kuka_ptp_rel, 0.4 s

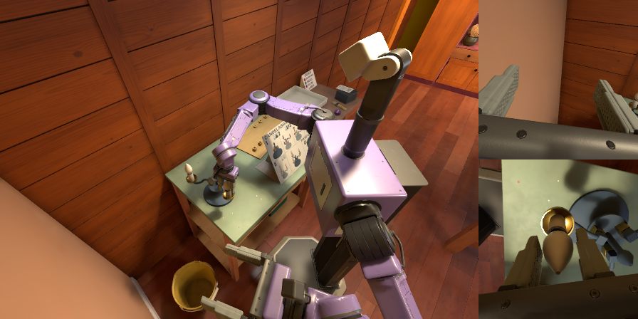R joints 93 37 85 107 56 105 -30, 467 -100 211, 3 -2 -100, 92 -40 3, 44. L joints 145 120 77 138 80 55 -17, 433 364 546, 94 -34 -7, -35 -93 -13, 94. Torso joints 835. Base. Camera 380 496 1001, 3 -69 -72, -100 -1 -4

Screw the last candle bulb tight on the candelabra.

R: PTP_REL {A1 -5.68, A2 0.14, A3 6.14, A4 -0.16, A5 -5.83, A6 5.04, A7 44.22}
R: GRIP(31.2)
L: PTP_REL {A1 -0.27, A2 -0.01, A3 0.18, A4 -0.03, A5 0.16, A6 -0.16, A7 -0.03}
